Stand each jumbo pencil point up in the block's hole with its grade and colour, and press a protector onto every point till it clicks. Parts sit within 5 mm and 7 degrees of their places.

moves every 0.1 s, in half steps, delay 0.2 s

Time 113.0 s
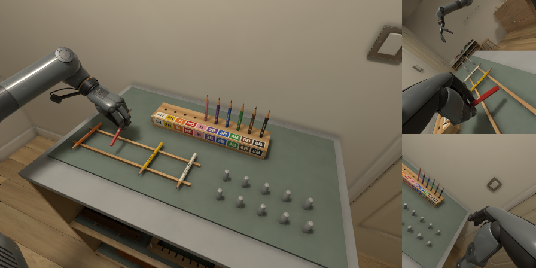C544 R587557293500600501532500595096t517487622i529606623m506607625r482607621e564532184 L443617386535593511416526548006t517464623i525442625m506443624r487458557e365586320

L597466525558506471500
L597476525558504469500
L597486527558504469500
L595492528558506471500
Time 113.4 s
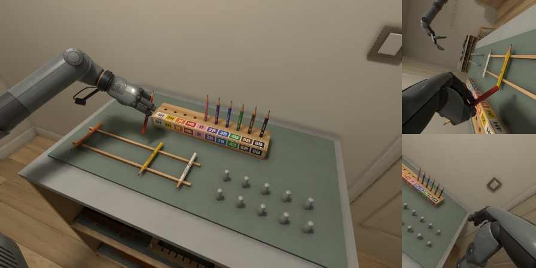C544 R587557293500600501532500595096t517487622i529606623m506607625r482607621e564532184 L465607393554571545424519562006t517464623i525442625m506443624r486458556e372594319

L594496530555506473500
L590502531549504476500
L575506529540502482500
L559510527526502488500
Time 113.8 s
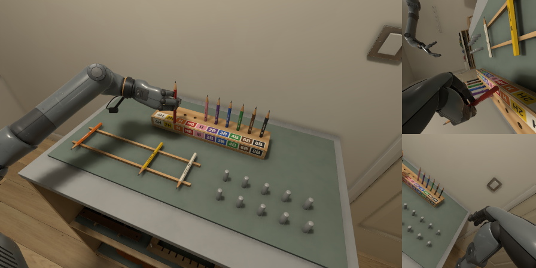C544 R587557293500600501532500595096t517487622i529606623m506607625r482607621e564532184 L486603400568535565429507570006t517464623i525442625m506443624r486457556e386602319

L538512521513502494500
L520512511506500497500
L507508505
hold
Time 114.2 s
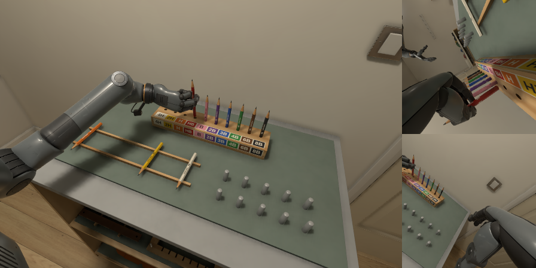C544 R587557294500600501532500595096t517487622i529606623m506607625r482607621e564532184 L497605406571518568430500572006t517464623i525442625m506443624r486457556e394604321

hold
hold
L500500500501500506500
L502500502504500516500
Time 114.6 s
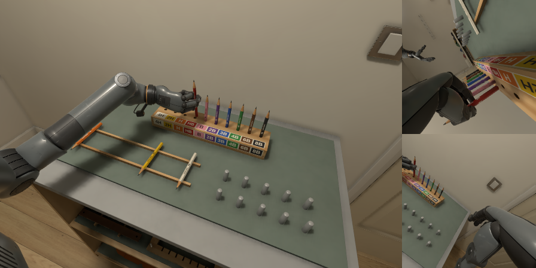C544 R587557293500600501532500595096t517487622i529606623m506607625r482607621e564532184 L498605406570517569430500572006t517464623i525442625m506443624r486457556e395604321

L504500499507500517500
L502506500
L500510500
L500512500
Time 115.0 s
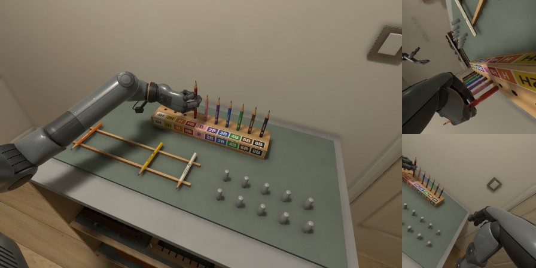C544 R587557293500600501532500595096t517487622i529606623m506607625r482607621e564532184 L498606406569521570431491571006t517464623i525442625m506443624r486457556e393602323

L500512498
L500512498
L500512500
L500510500
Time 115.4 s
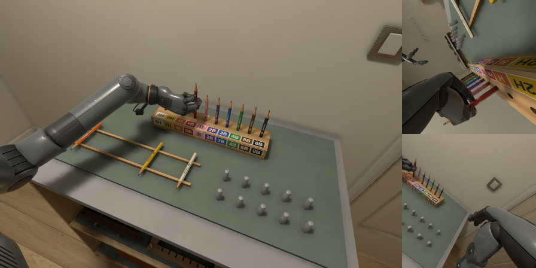C544 R587557294500600501532500595096t517487622i529606623m506607625r482607621e564532184 L498609406569522569431491571006t517464623i525442625m506443624r486457556e394603323

L500510500
L500512500
L500510500
L500510500
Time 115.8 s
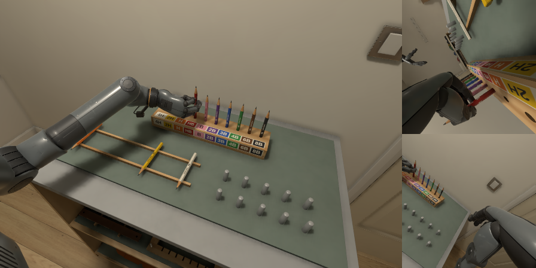C544 R587557294500600501532500595096t517487622i529606623m506607625r482607621e564532184 L498611406569522569431491571006t517464623i525442625m506443624r486457556e394603322

L500510500
L500512500
L500512500
L500510500
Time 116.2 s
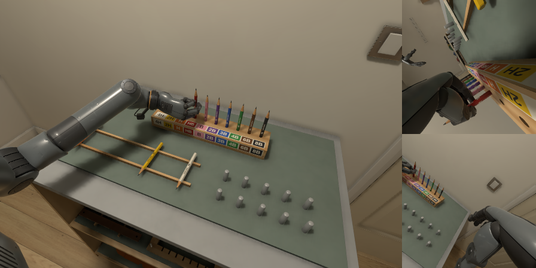C544 R587557293500600501532500595096t517487622i529606623m506607625r482607621e564532184 L498614406569522569431491571006t517464623i525442625m506443624r486457556e394604322

L500510500
L500510500
hold
hold
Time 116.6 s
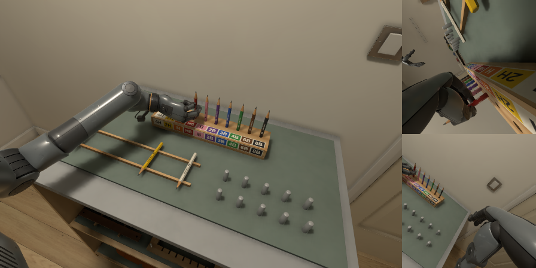C544 R587557293500600501532500595096t517487622i529606623m506607625r482607621e564532184 L498616406569522569431491571006t517464623i525442625m506443624r486457556e395604321

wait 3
L498498500
hold
hold
Lt500491497m500505498
Lt500496499i500503499m500502499
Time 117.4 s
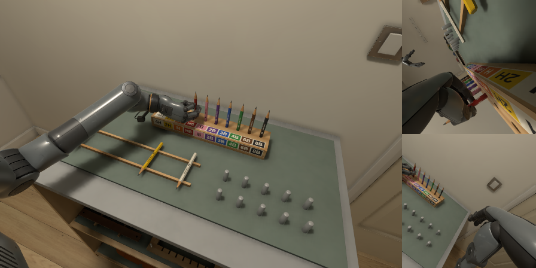C544 R587557293500600501532500595096t517487622i529606623m506607625r482607621e564532184 L498616406569522569431491571006t517464623i525442625m506443625r486457556e395604321

L498500498t500501500i500499500m500499500
L493498493
L486496486t500502500i500498500m500498500
L468494479494498503500t500502500i500498500m500498500
L451492471486496504500t500503500i500497500m500497500
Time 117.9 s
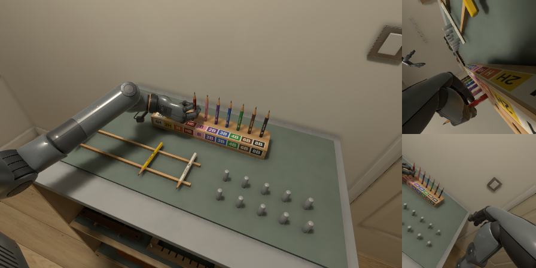C544 R587557294500600501532500595096t517487622i529606623m506607625r482607621e564532184 L497616405569522569431491571009t517466623i525440625m506441625r486457556e393605320

L432492468475494508500t500504500i500496500m500495500r500501504
L417490470463492512500m500495500r500503506
L405490472452490516500t500503500r500502508
L399492477444488519500i500499500
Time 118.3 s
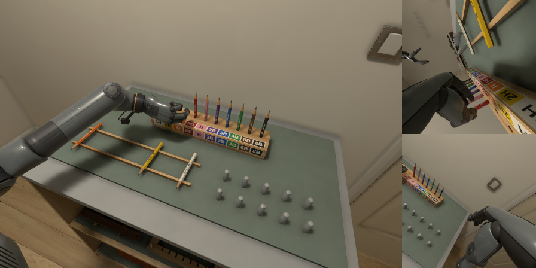C544 R587557293500600501532500595096t517487622i529606623m506607625r482607621e564532184 L482614398564538567427500569017t517470623i525436625m506436625r487459559e381602315

L396492480442486519500r500500504
L394492480443486521500r500500503
L392498480446488518500
L388504481450488516500
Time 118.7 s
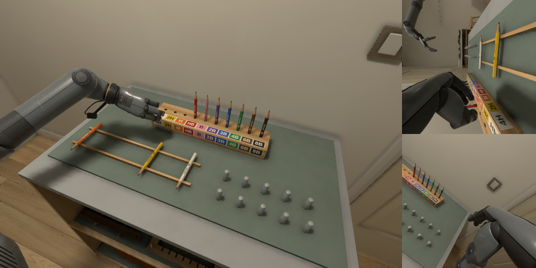C544 R587557294500600501531500595096t517487622i529606623m506607625r482607621e564532184 L459614393550571550420515557020t517471623i525435625m506435625r487460566e368594313

L385512479458490515500
L382516480463492512500
L379522478467494511500e463472473
L381524478471494511500e466472475
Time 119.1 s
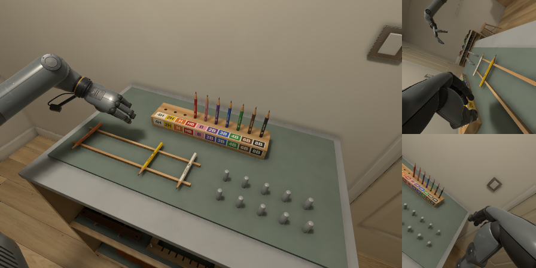C544 R587557293500600501532500595096t517487622i529606623m506607625r482607621e564532184 L434616387538588528414523544020t517471623i525435625m506435625r487460567e359588308

L392522480473494508500
L406518482477494508500
L433514488485496506500
L461510494490498504500
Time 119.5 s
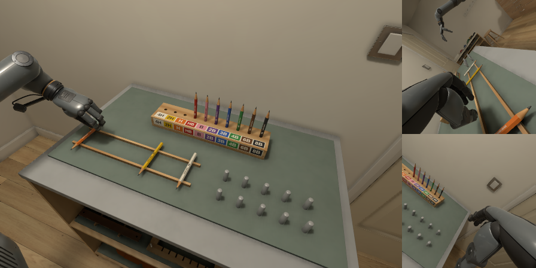C544 R587557293500600501532500595096t517487622i529606623m506607625r482607621e564532184 L410621382531594512410526535020t517471623i525435625m506435625r487460567e353583303

L481504497494500501500
hold
hold
hold
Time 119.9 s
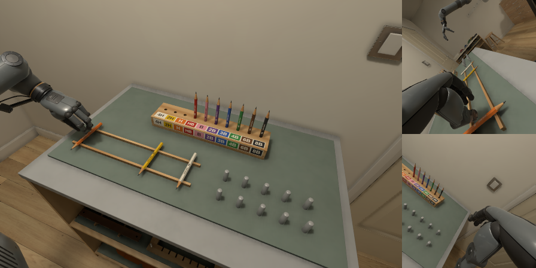C544 R587557294500600501532500595096t517487622i529606623m506607625r482607621e564532184 L405622381530595507410526533020t517471623i525435625m506435625r487460567e352583303

L496508503
L492518503
L488528504
L486536504
L490536504500502500500
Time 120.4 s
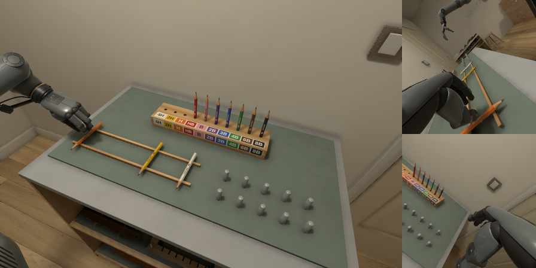C544 R587557293500600501532500595096t517487622i529606623m506607625r482607621e564532184 L403625381530595507409526534020t517471623i525435625m506435625r487460567e353583303

L494530501
L498520500
L500512500
L500506500
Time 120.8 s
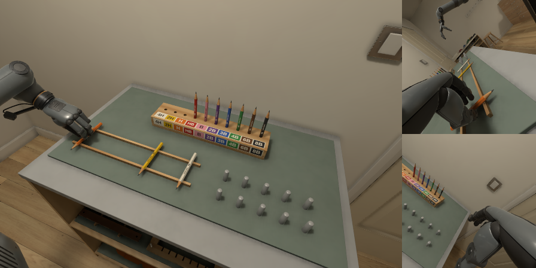C544 R587557294500600501532500595096t517487622i529606623m506607625r482607621e564532184 L402632382530595507410526534020t517471623i525435625m506435625r487460567e355585304

hold
hold
hold
Lt500496500i500505500m500505500
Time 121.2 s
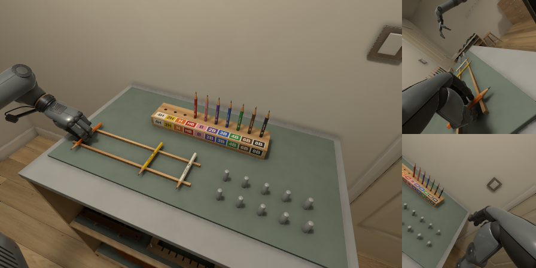C544 R587557293500600501532500595096t517487622i529606623m506607625r482607621e564532184 L402633382530595507410526534020t517471623i525435625m506435625r487460567e355585304

hold
Lt500496500i499505500m500506500
Lt500496500i499506500m500506500
Li499506500m500506500
Lt500499500i499506499m500506499
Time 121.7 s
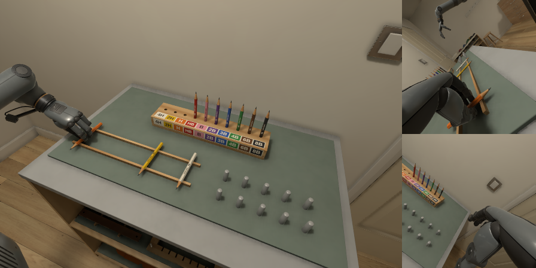C544 R587557293500600501532500595096t517487622i529606623m506607625r482607621e564532184 L402633382530595507410526534010t517467623i525441625m506441625r487460567e355585304

Lt500498499i500502499m500501499
Lt501493498i500502498m500502498r500500498
Lt501488496i500503498m500503498r500500497
Lt501489497
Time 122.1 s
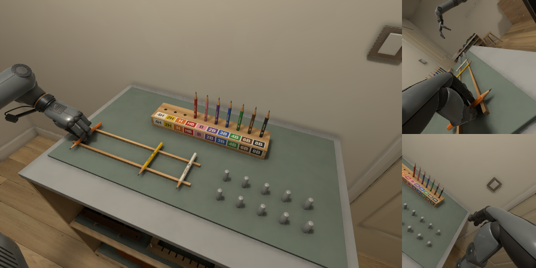C544 R587557293500600501532500595096t517487622i529606623m506607625r482607621e564532184 L402633382530595507410526534008t517468623i524443625m506443625r487460566e355585304

L500496500i500506498m500504498r500500497
L502490500m500505498r500500497
L509480503496496499500
L517468507490492498500r500500497
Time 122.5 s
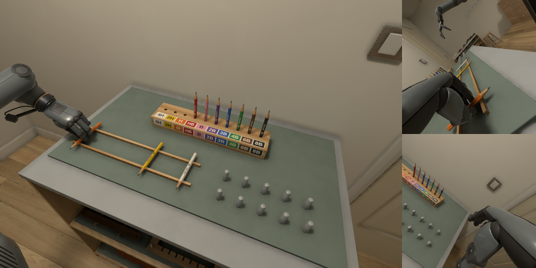C544 R587557293500600501532500595096t517487622i529606623m506607625r482607621e564532184 L402632382530595507410526534006t517465623i524443624m506443625r487460562e355585304

L535460517479488495500
L557454526468480491500e514492540
L572452533460474488500r500499498e521494547
L580454536453470485500e530502548
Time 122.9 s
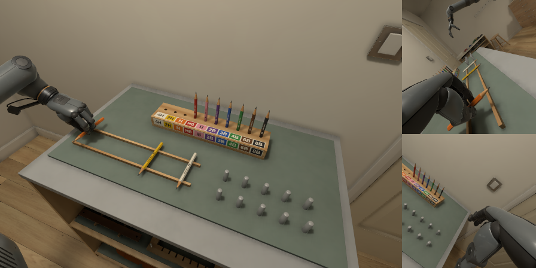C544 R587557293500600501532499595096t517487622i529606623m506607625r482607621e564532184 L410624385534594496408534520006t517465623i524443624m506443625r487460560e356584310

L583454538451470485500
L585454538451468485500r500499498
L584458536451468485500
L584462536451468485500
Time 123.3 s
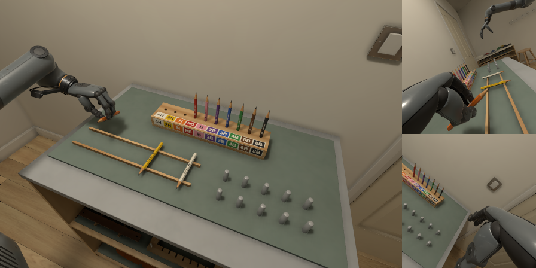C544 R587557294500600501532500595096t517487622i529606623m506607625r482607621e564532184 L428613393547584472412545485006t517465623i524443624m506443625r487459558e363584320

L587468537451466483500
L586476535451466483500e527510520
L584482534449468486500
L584488534449468486500
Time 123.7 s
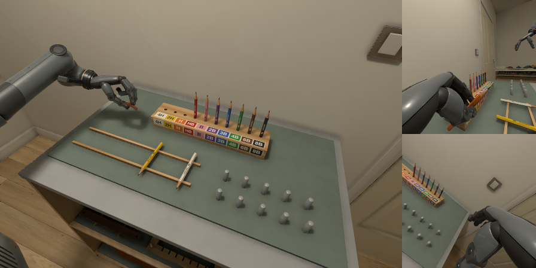C544 R587557293500600501532500595096t517487622i529606623m506607625r482607621e564532184 L448606400565563458425542448006t517465623i524443624m506443625r487458556e371586326

L586492533451466485500
L586492533451466485500
L583492530453468487500
L583498526455470487500
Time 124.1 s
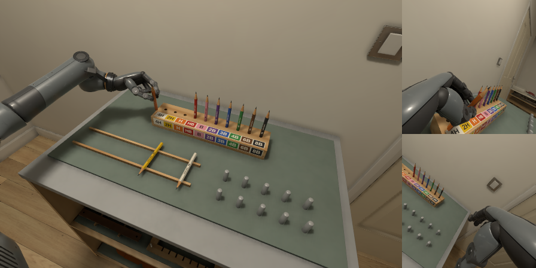C544 R587557294500600501532500595096t517487622i529606623m506607625r482607621e564532184 L469602408583535456448520417006t517465623i524443624m506443625r487458556e377589329

L576502519464474489500
L564506508474480492500
L547510501485488494500e509498507
L528510496494494499500e505498505
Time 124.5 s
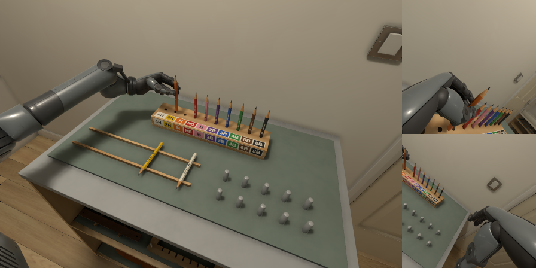C544 R587557294500600501532500595096t517487622i529606623m506607625r482607621e564532184 L484601412591519463462503408006t517465623i524443624m506443625r487458556e383591331

L512508496
L504504497
hold
hold
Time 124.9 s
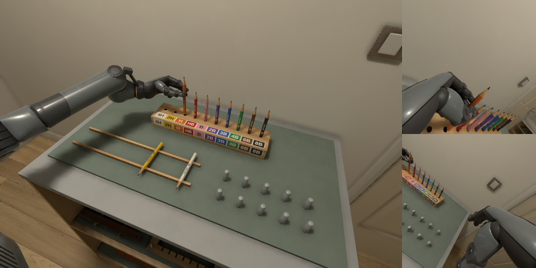C544 R587557293500600501532500595096t517487622i529606623m506607625r482607621e564532184 L488603412592518465464500407006t517465623i524443624m506443625r487458556e384590332

L500500502
L503500504504500501500
L502502502
L502506500
L500510500
L500510500
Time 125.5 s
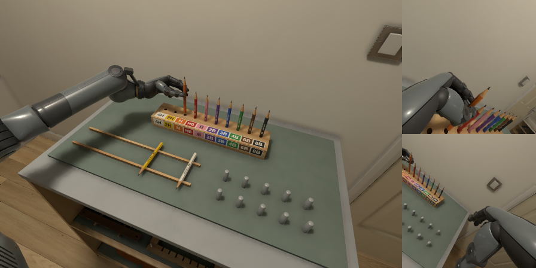C544 R587557294500600501532500595096t517487622i529606623m506607625r482607621e564532184 L488603412592519465464502407006t517465623i524443624m506443625r487458556e384591332

L500512500
L500512500
L498510500
L500510500
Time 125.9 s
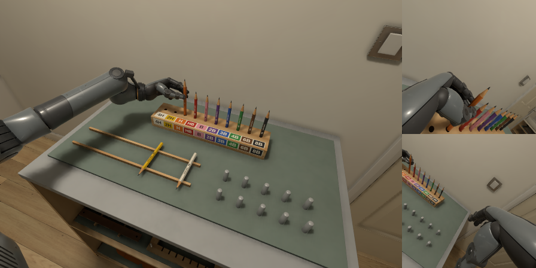C544 R587557294500600501532500595096t517487622i529606623m506607625r482607621e564532184 L488606412592519465464502407006t517465623i524443624m506443625r487458556e385592332

L500512500
L500512500
L500510500
L500510500
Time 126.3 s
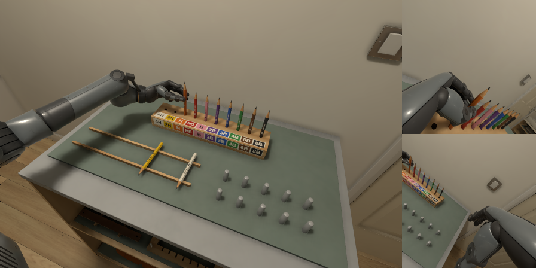C544 R587557293500600501532500595096t517487622i529606623m506607625r482607621e564532184 L488608412592519465464502407006t517465623i524443624m506443625r487458556e387593331

L500510500
L500512500
L500512500
L498512500
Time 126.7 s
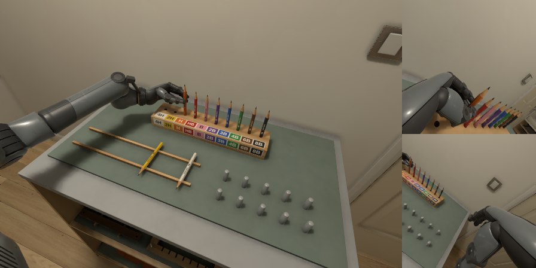C544 R587557293500600501532500595096t517487622i529606623m506607625r482607621e564532184 L488611412592519465464502407006t517465623i524443624m506443625r487458556e388594331

L500510500
L500510498
L500510498
hold
